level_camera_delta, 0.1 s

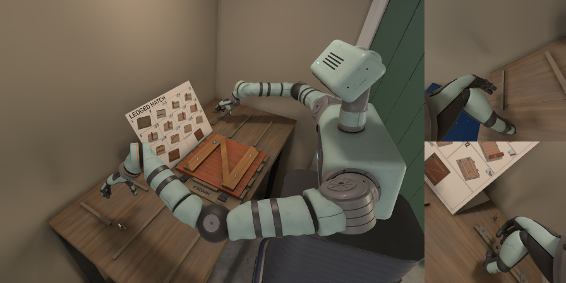R 72 658 1131, -1 100 0, -91 -1 42, 21, tips 14 16 91, 14 62 91, 5 36 62. L -301 605 507, -1 100 0, 100 1 7, 74, tips 12 4 104, 18 -82 105, 3 -83 105. Base. Camera 713, 1 60 80, 100 -1 0

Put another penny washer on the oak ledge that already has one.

R486510541501511501501t500500500i500500500m500500500 L500500500m500500500 B500500500
